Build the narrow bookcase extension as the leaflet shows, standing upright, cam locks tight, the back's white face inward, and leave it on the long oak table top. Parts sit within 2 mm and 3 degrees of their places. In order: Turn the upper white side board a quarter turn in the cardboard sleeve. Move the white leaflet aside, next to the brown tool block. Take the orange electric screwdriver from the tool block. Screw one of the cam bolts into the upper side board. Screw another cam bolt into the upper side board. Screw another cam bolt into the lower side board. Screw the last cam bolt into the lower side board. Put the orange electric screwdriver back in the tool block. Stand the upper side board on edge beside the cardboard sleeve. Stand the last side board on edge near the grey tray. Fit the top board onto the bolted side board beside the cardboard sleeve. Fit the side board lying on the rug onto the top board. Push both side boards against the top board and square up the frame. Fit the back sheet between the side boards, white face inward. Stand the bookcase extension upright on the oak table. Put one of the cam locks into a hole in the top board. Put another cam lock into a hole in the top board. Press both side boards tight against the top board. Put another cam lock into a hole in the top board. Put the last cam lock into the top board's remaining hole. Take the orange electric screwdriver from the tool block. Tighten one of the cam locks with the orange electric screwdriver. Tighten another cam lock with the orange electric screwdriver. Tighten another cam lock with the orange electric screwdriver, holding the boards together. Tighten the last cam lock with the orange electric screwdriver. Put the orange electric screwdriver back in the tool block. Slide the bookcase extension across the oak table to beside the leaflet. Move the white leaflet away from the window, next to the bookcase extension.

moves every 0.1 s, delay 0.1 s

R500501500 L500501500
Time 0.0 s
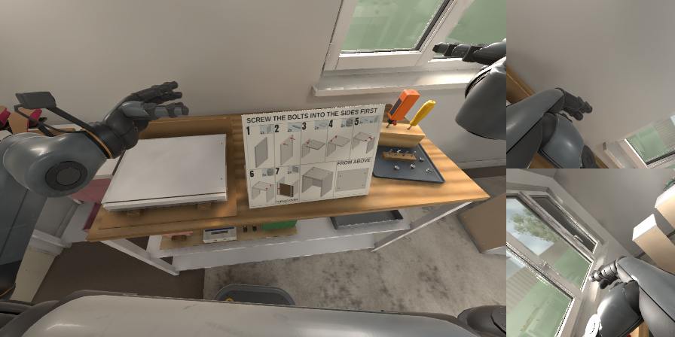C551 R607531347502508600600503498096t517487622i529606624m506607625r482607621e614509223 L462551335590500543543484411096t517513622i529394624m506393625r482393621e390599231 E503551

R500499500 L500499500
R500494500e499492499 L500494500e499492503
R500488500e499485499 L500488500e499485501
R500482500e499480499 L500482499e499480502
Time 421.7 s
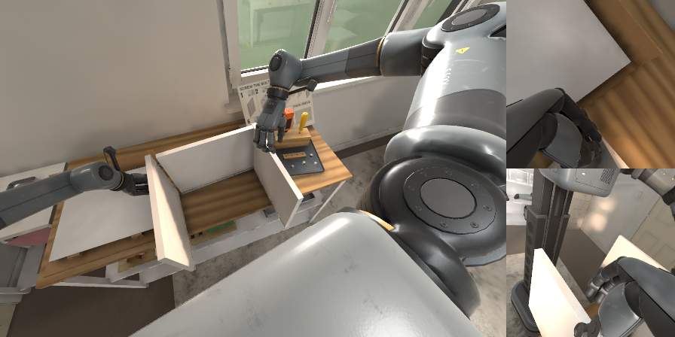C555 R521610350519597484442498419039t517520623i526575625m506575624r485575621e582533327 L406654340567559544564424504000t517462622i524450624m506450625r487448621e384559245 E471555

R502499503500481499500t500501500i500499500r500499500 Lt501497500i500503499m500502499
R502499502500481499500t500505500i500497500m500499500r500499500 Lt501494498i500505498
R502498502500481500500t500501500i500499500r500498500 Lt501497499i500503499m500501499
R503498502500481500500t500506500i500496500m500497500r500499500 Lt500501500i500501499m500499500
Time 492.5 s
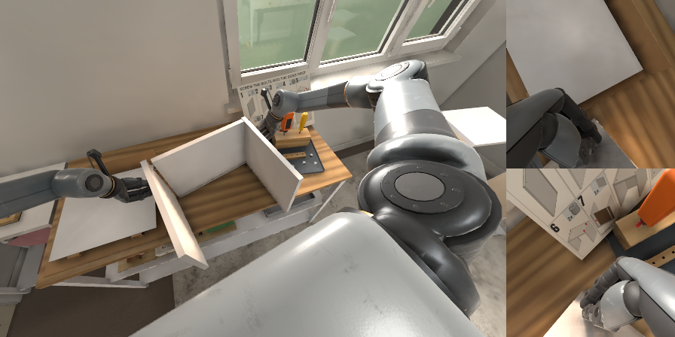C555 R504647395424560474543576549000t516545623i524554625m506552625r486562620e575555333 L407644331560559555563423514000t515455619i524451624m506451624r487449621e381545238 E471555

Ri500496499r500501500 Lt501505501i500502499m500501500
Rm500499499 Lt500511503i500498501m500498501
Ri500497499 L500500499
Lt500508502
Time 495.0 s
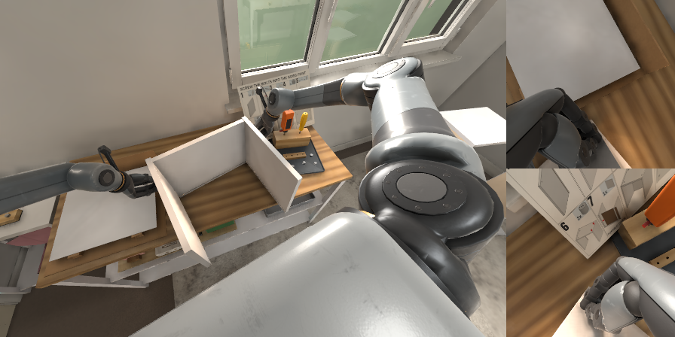C555 R500645395425561474543575550000t515550619i524553625m506554624r486563620e573554334 L410646336558560555563424516000t515456618i524450625m506451624r487452621e383547245 E471555

Rt502505499i499490497m500493499r500501501 L517502510m500504499
Rt502500501i499492498m500494499
Rt502497502i499493498m500495499r500501501
hold
hold
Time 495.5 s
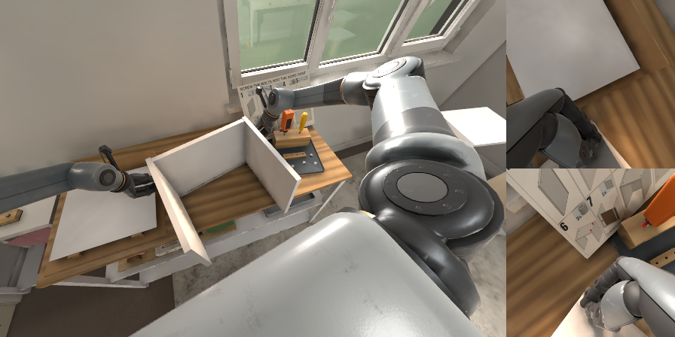C555 R500645395425561474544575550000t516551620i524556626m506555625r486564621e573553334 L410646336558560555563424516000t516456619i524450625m506451625r487452621e383547245 E471555

Rt502498502i499491497
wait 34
R486506491
hold
hold
hold
hold
hold
hold
hold
hold
hold
hold
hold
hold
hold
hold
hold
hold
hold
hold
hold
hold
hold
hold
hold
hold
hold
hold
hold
R488506493 L514502508
R490506494 L512502506
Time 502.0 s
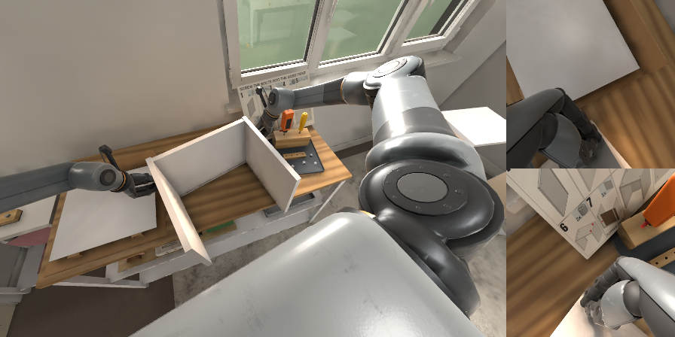C555 R500645395425561475544575550000t516552620i524557626m506556625r486564621e573553334 L410646336558560555563424516000t516456619i524450625m506450625r487452621e383547245 E471555

R492506495 L510502505
R494506497 L508502504
R496505498 L506502503
R498505499t501498501 L504502502t501505503
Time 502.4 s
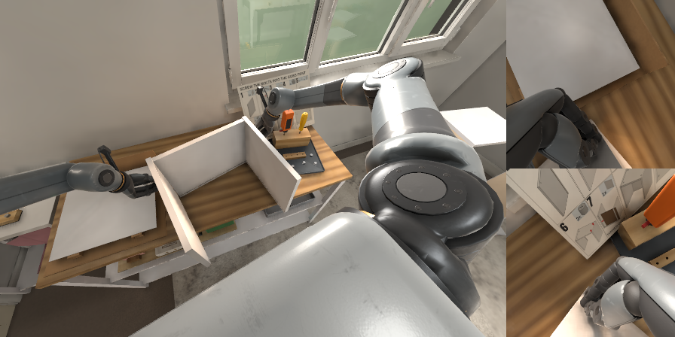C555 R501645395425560474543575550000t516551620i524557626m506555626r486564621e573554334 L410645336558560555563424515000t516457619i524450625m506451625r487452621e383547244 E471555

R501504500t501499501m500495498r500499500 L502501500
R502504501t501501500i499490497m500495498 L501501499t501503502i500503498m500500498r500497500
R504503502m500495498 L500501499t501501501i500504498
R505501503r500499500 L499501498t502499501i500504498
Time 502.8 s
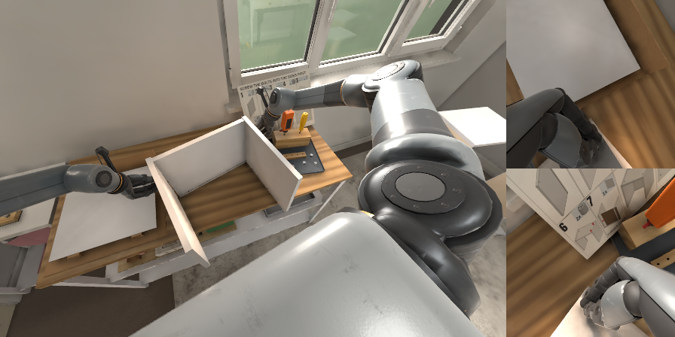C555 R501646395425560473542576549000t516548621i524555626m506554625r486563621e573555333 L409646335559559555563424515000t516459620i524451625m506452625r487452620e383547243 E471555

Rt502502499i499492497m500496498 Lt502498500i500504498m500501499
R502501501 Lt502496499i500504498m500502499
Rt501498501i500494498m500497499 Lt502496499i500505498
Rt501497501i500495498m500498499 Lt502498500i500503498m500502499
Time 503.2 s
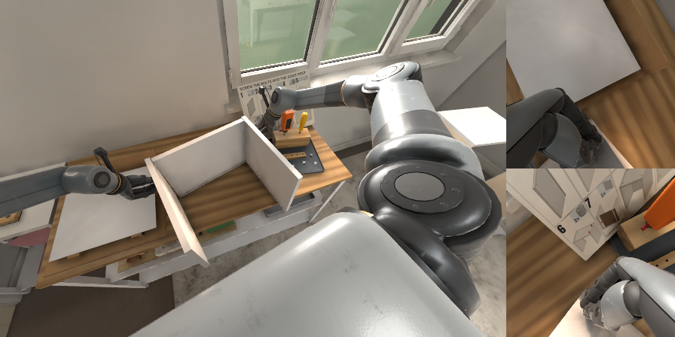C555 R503646396425559472542576549000t516548621i524554626m506553625r486563621e573555333 L408646334559559555563423515000t516459621i524451624m506450624r487449621e382547242 E471555

Ri500496499 Lt501505502i500499500m500499500
Rt500497500 Lt501506501
Rt500498500 Li500498500
Lm500501500
R500505500m500499499 L501504500i500498500
R500511501i500497499e495500502 L501510500t501498499i500502498m500503499
R499515502t500498500e494506502 L501515500t502487495i499508496m500505497
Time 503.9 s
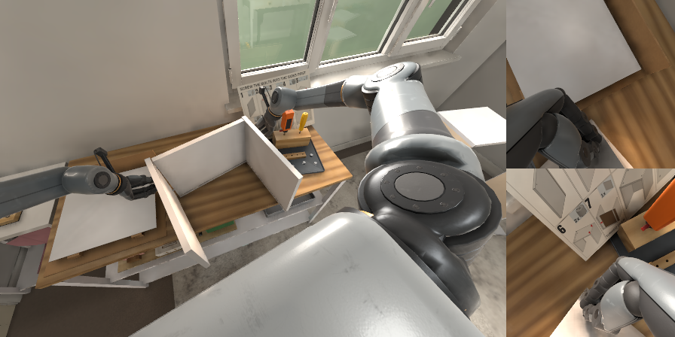C555 R503646396425560472542576549000t516546621i524554626m506552625r486563621e573556333 L408646334559559555563423515000t516462621i524451624m506450624r487449621e382548242 E471555

R498516503e495507500 L500518501t502486494i499508495m500505497
R500518502 L500517501t502495498i500502498m500502499
R499517502i500498499 L500517500t501504501i500497500m500499500
R499515502 L500516500500499500500t501508503i500496501m500499501
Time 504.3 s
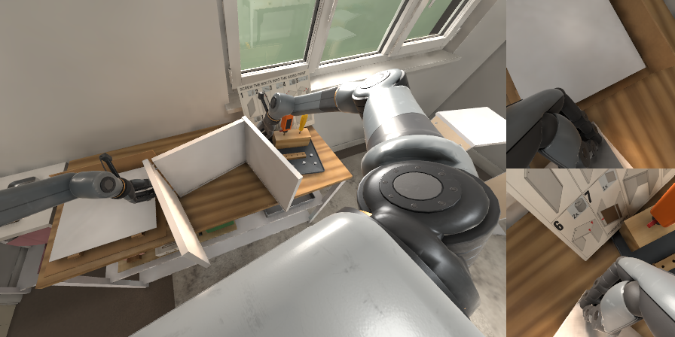C555 R502653397425560472542576549000t516545621i524554626m506552625r486563621e570560334 L408653334559559555563423515000t515459619i524452624m506451624r487449621e383552243 E471555

R500514502 L500514500t500508502
R500510501t500498500 L501510501t501500500i500503499m500502499
R500506501 Lt502486494i499512495m500506497
Lt503480492i499515493m500507496
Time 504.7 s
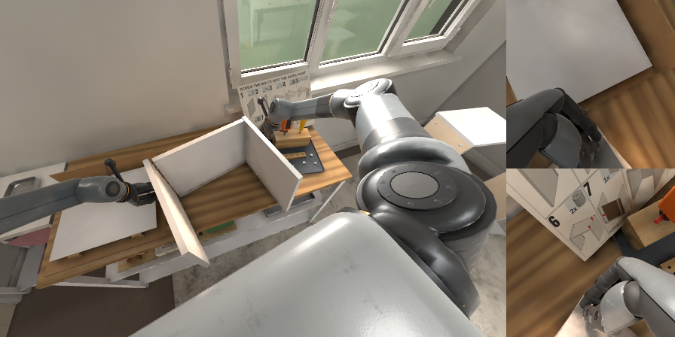C555 R502658397425560472542576549000t516545621i524554625m506552625r486563621e568564334 L408658334559559556562423515000t516462620i524449624m506450624r487449621e384556244 E471555

R501501500500499500500i500499500 Lt503481491
Lt502490496i499508496m500504498
Lt501498499i500504498m500501499
Lt500506502i500499500m500499500
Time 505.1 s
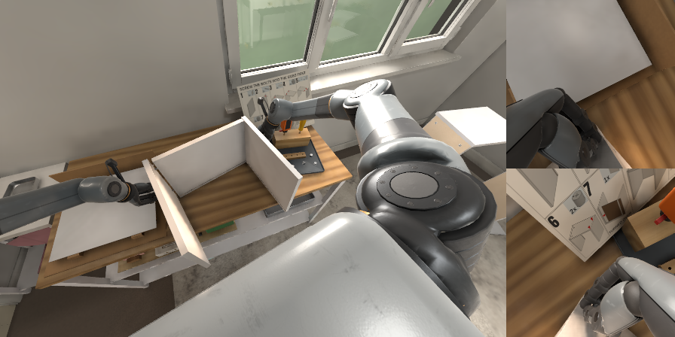C555 R502659398425560472542576550000t516545620i524554626m506552625r486563621e567565334 L408658334559559556562423515000t516457619i524451624m506452623r487449621e384556244 E471555

R499501500 Lt500509503i500498501m500498501
L500501500i500498501
R499501500 Lt500501500i500503499m500501499
Lt502487495i499512495m500506497
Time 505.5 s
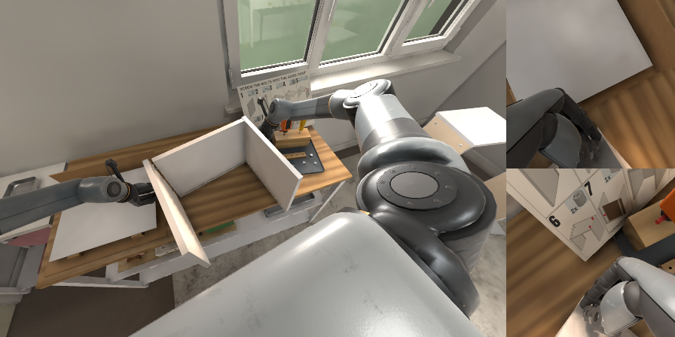C555 R502658398425560472542576550000t516544620i524554626m506552625r486563621e567565334 L408658334559559556562423515000t516460620i524448625m506450624r487449621e384556244 E471555

Lt504475487i498519490m500509495
Lt503479490i499515492m500507496
Lt502488495i499509496m500504498
Lt501497498i500504498m500502499
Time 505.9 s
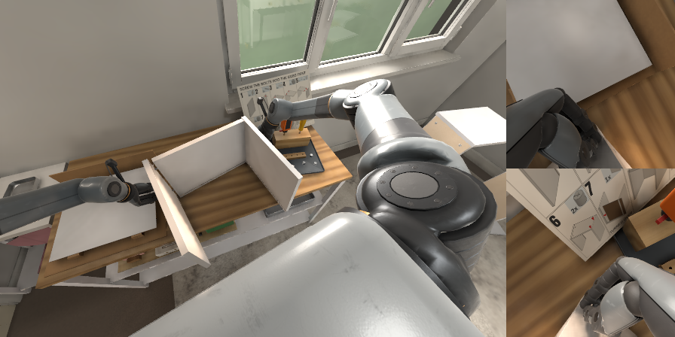C555 R501658397425560472542576550000t516544620i524554626m506552625r486563621e567565334 L408658334559559556562423515000t515457619i524451623m506452623r487449621e383556244 E471555

R499501500m500500501 L500501500t500505501i500500501m500499500
L501501501t500510502i500497501m500498501
hold
R500501499m500500499 L502501502t500501501i500502499m500501500
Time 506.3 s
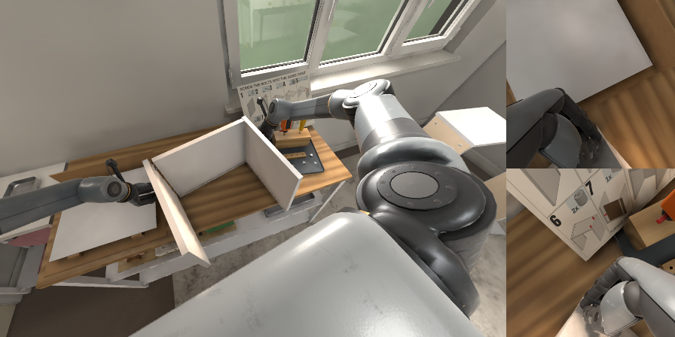C555 R501658398425560472542576550000t516544620i524554626m506552626r486563621e567565334 L408658334559559556562423515000t516460619i524449625m506450624r487449621e384556245 E471555

L503500502t502488495i499511495m500505497
R500502500 L504500502t504476489i499518491m500509495
L503501502
R499502500 L502502502t503487494i499511494m500505497
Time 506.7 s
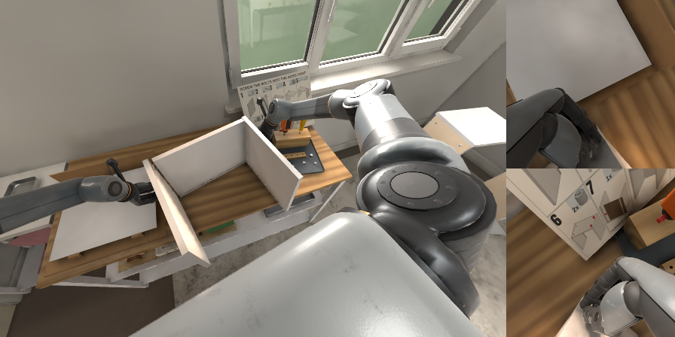C555 R501659397425560472542576550000t516544620i524554626m506552625r486563621e567565334 L408658334559559556562423515000t515456618i524451623m506451623r487449621e384556245 E471555

L502502502t502493498i499511496m500508498r500503500
L503501502t502497500i499509497m500507499
R500501500 Lt502502502i499507498m500505499
R500501500 L505501503t501505503i500504499m500503499
